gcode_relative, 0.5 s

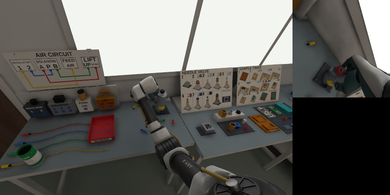R 575 -449 124, -15 -39 -91, 93 -36 0, 27, tips 14 19 124, 14 78 126, 7 43 75, -10 40 66, -21 39 60. Base. Head -33 35. Camera 95 -55 624, 65 -44 -62, -54 -84 3

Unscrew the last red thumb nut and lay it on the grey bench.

G91 G1 X17.9 Y-8.0 Z0.2 A0.0 B0.0 C0.0 S13.5
M100 (thumb) 1.4 7.9 -0.8
M100 (index) 0.2 -3.9 -0.1
M100 (middle) 0.0 0.0 -1.1
M100 (ring) 0.0 0.0 -1.0
M100 (little) -0.2 1.0 -0.6
